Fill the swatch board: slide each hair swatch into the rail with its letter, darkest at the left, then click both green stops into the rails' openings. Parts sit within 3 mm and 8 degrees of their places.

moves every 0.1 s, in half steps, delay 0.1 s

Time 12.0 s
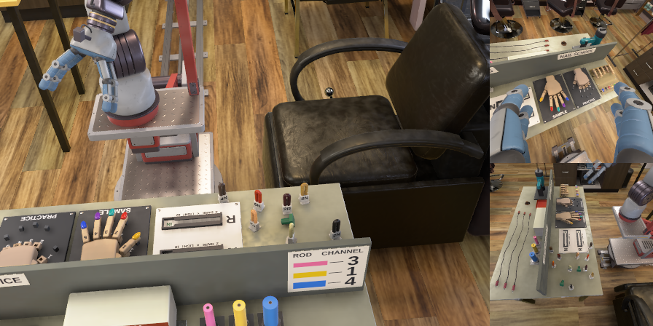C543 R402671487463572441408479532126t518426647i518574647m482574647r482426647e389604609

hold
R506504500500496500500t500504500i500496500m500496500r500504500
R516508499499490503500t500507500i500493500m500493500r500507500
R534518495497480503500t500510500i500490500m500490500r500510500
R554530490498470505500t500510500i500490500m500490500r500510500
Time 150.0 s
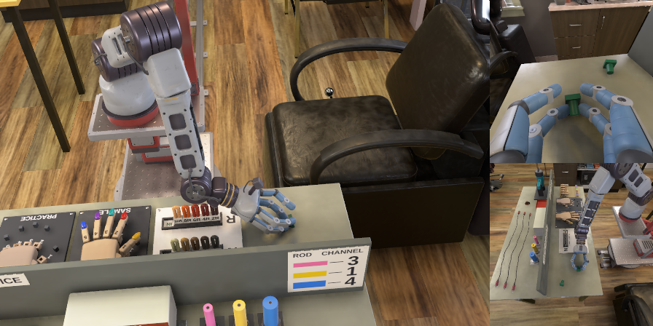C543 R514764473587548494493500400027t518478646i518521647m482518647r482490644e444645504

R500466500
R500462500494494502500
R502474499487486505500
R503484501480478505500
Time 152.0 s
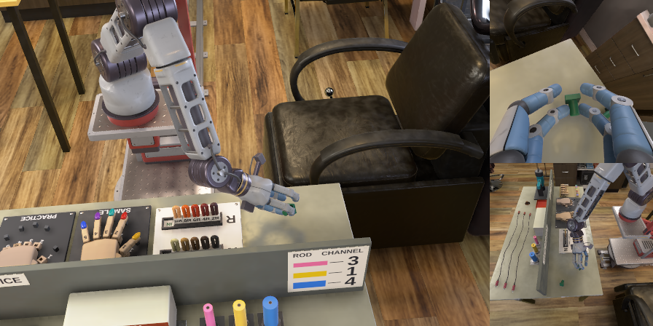C543 R514756476569570518567447448027t518478646i518521647m482518647r482490644e442635512

R499498503475470507500
R500498500475470509500
R500498500477468508500
R500498500477468506500
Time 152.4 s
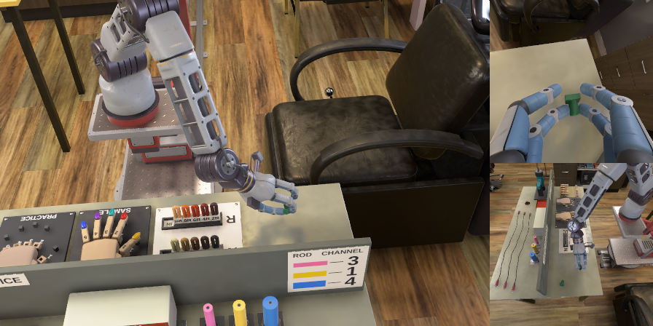C543 R514755476561577518579444474027t518478646i518521647m482518647r482490644e444633514

R500500500477468506500
R500500500475470507500
R500500500477470508500
R499500498477468508500
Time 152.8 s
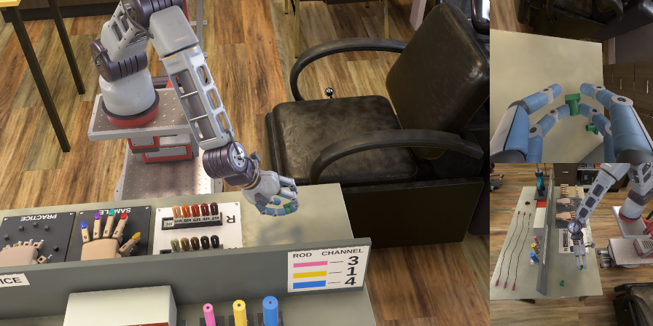C543 R514755476553583518584446501027t518478646i518521647m482518647r482490644e445632516

R501504497477468508500
R501506497477468508500
R499506498479468507500
R497506499479466507500
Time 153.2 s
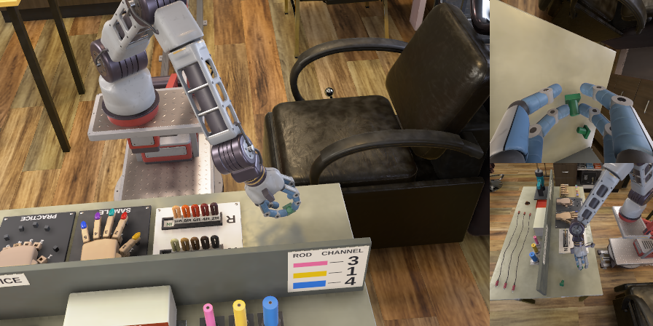C543 R514756476545588515583453528027t518478646i518521647m482518647r482490644e447632518

R497506499479466507500
R499506498479468507500
R499506496480468509500
R497506497480466509500
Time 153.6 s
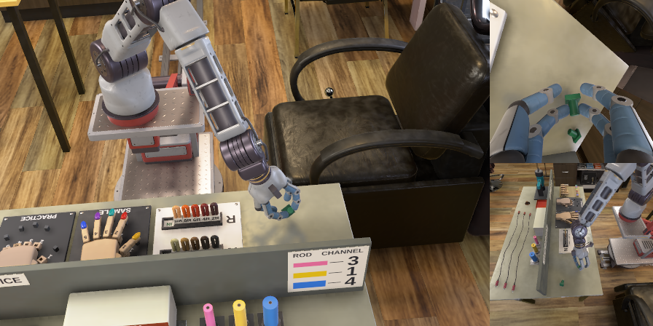C543 R513757475537592511576463553027t518478646i518521647m482518647r482490644e449632520

R497506497480466509500
R497508497482468508500
R499512498486472507500
R500520500491482503500
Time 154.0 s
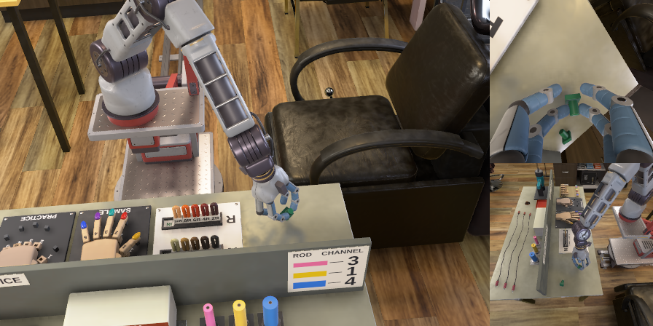C543 R512759474529595506563476574027t518478646i518521647m482518647r482490644e451632522

R500524500
R500516500
R500506500
hold
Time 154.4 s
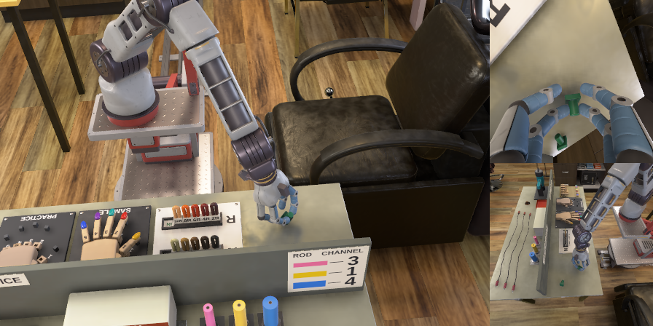C543 R512763474527596504557480580027t518478646i518521647m482518647r482490644e453634521

hold
R500502500
R500506500
R500510500
R500510500
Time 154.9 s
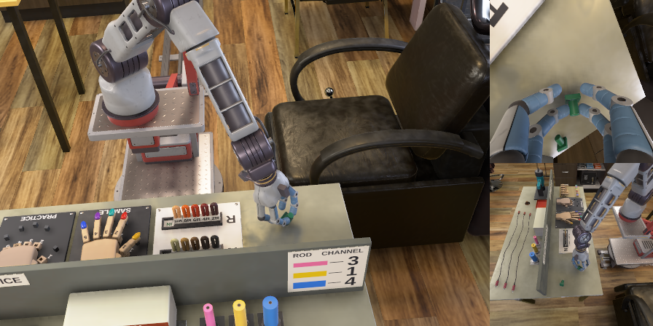C543 R512763474527596504557480580027t518478646i518521647m482518647r482490644e453634521

R500510500
R500510500
R500510500
R500498500
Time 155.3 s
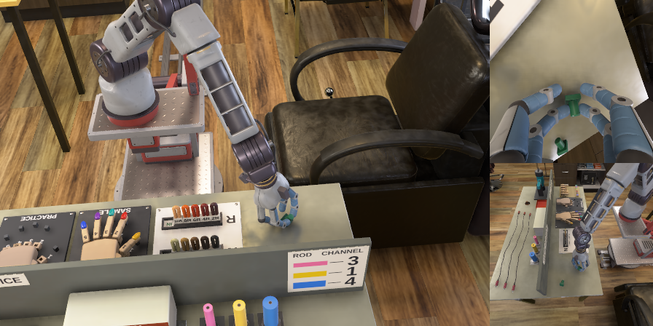C543 R512765474528596504557480580027t518478646i518521647m482518647r482491643e453635520

hold
hold
R500502500
hold
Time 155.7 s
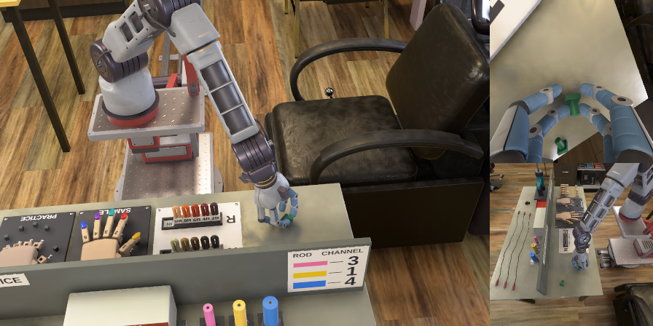C543 R512765474527596504557480580027t518478646i518521647m482518647r482491644e453635520

hold
Rm500494498r500505498
Rm500498500r500501500
Rm500501500r500499500
Rt500499500i500501500
Rt500498500i500502500m500501500r500499500
Rt500498500m500501500r500499500
Rt500498500i500502500m500502500r500498500
Rt500499500i500501500
R500496500t500501500m500502500r500496501
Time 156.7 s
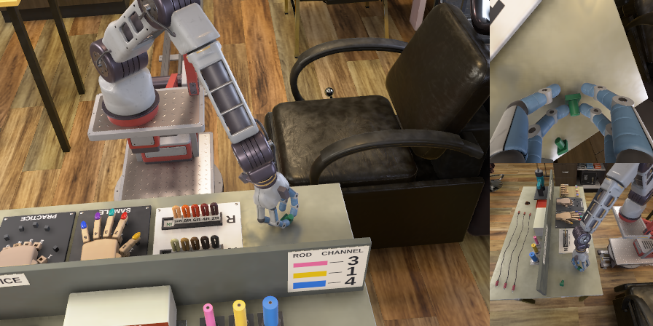C543 R512765474527596504557480580031t518476646i518523647m482520647r482489644e453635520

R500480500t500501500m500503499r500491502
R500468500502502499500r500491502
R501468502505512496500r500492501
R501480502511522494500r500495501
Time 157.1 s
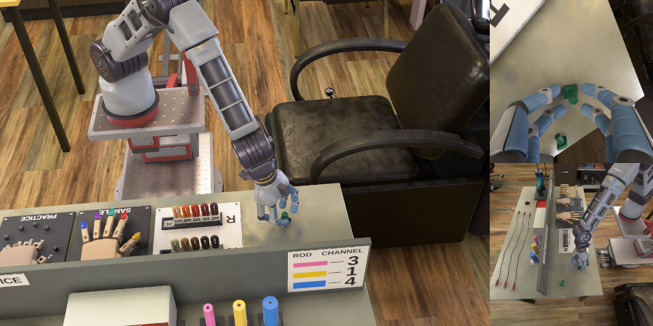C543 R512761474528596504558480579031t518477646i518524647m482523647r482482646e452633521

R501488504514530491500
R503492503516534490500
R501492504516536490500
R503494503518536490500
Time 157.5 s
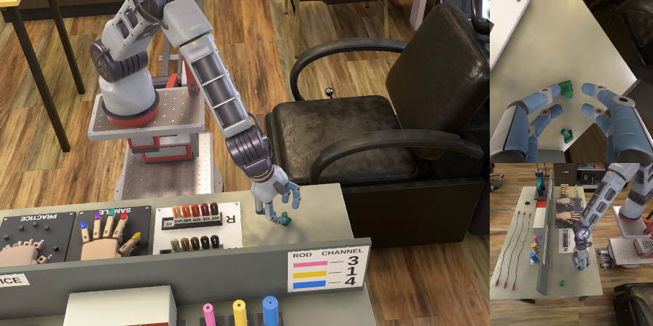C543 R513758475534594507570470565031t518477646i518524647m482524646r482477646e450631521

R503496503518536490500
R503494503518534490500
R503492501518534490500
R503492501518536490500
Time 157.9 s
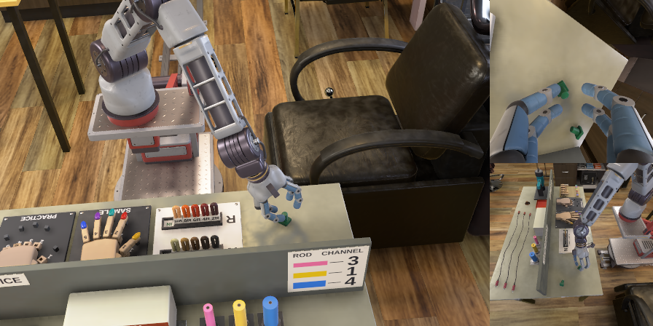C543 R513757476542590508581458542031t518477646i518524647m482524646r482477646e448630521

R503494501518536490500
R503492503518534490500
R503494503518534490500
R504492501518534492500
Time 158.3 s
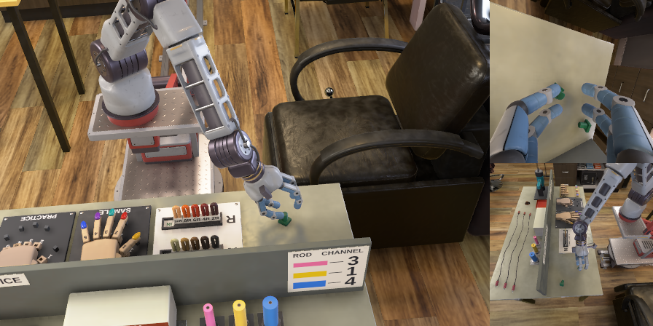C543 R514755476551586508584449515031t518477646i518524647m482524646r482477646e446630520

R503494501518534492500
R503492501520534491500
R503492501519536489500
R504492499518536490500
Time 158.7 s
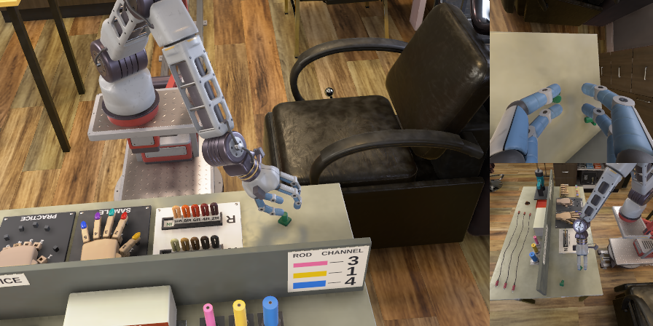C543 R515754476558581506581443488031t518477646i518524647m482524646r482477646e444629520

R504492501518534492500
R504492499518534492500
R502492499520534491500
R502492499520534491500
